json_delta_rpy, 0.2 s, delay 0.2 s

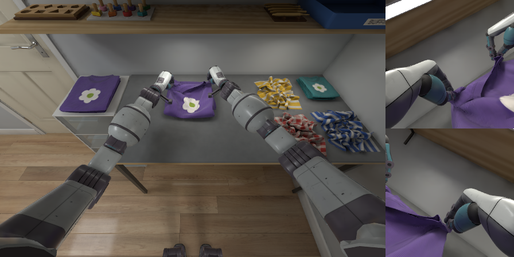R 984 -112 882, 66 17 -74, 71 18 68, 0, tips 19 54 152, 31 61 154, 5 63 155. L 937 133 880, 65 -18 -74, -72 18 -67, 0, tips 25 -49 154, 27 -70 154, 10 -64 156. Base. Head 0 54. Camera 156 0 1487, 58 0 -81, 0 -100 0

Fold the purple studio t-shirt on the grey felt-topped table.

{"right": {"position": {"x": 6.6, "y": 0.0, "z": -7.8}, "rotation": {"roll": -0.3, "pitch": 0.5, "yaw": 0.0}}, "left": {"position": {"x": 6.7, "y": -0.2, "z": -7.7}, "rotation": {"roll": 0.3, "pitch": 0.9, "yaw": 0.0}}}
